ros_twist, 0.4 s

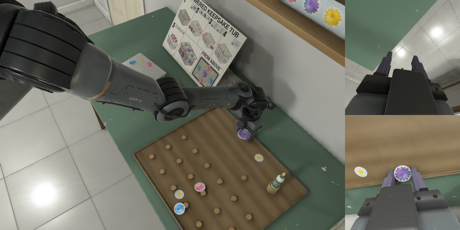R 456 -583 17, 0 -1 -100, 53 85 0, 47. L 448 223 155, 1 0 -100, -100 4 -1, 56. Base. Camera -177 -557 923, 54 24 -81, 39 -92 -1

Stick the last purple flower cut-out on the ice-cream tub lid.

right_twist: {linear: {x: 0.014, y: 0.089, z: 0.106}, angular: {x: -0.09, y: 0.03, z: 0.49}}
right_gripper: {position: 0.044}
left_twist: {linear: {x: 0.000, y: 0.000, z: 0.000}, angular: {x: 0.00, y: 0.00, z: 0.00}}
left_gripper: {position: 0.056}
cmd_vel: {linear: {x: 0.000, y: 0.000}, angular: {z: 0.000}}
